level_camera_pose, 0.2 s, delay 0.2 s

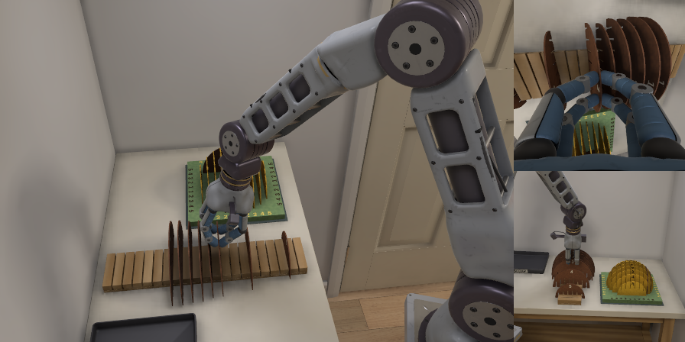R -79 758 703, -25 97 -4, -96 -25 -11, 0, tips 18 -7 146, 18 7 146, -18 7 146, -18 -7 146. Base. Camera 854, 0 64 77, 100 0 0
R480689426475597496404475489000t500500500i500500500m500500500r500500500 B500500500

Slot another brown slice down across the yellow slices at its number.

R480686426500600500401500488000t500509496i500485493m500486493r500515493
